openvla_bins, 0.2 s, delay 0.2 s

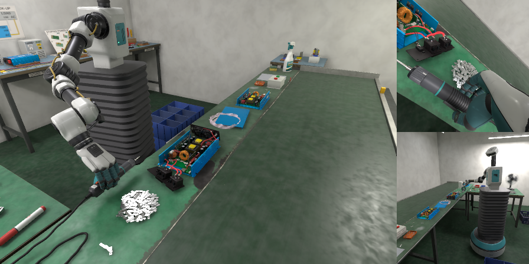R -295 159 762, 0 88 48, 89 21 -39, 33, tips 15 19 124, 21 66 126, 4 67 126, -13 67 122, -27 65 109. Base. Camera 556, 0 -88 -48

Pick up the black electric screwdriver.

128 128 128 128 128 128 47 128 128 128 128 128 128 128 128 128 128 128 128 128 128 128 128 128 128
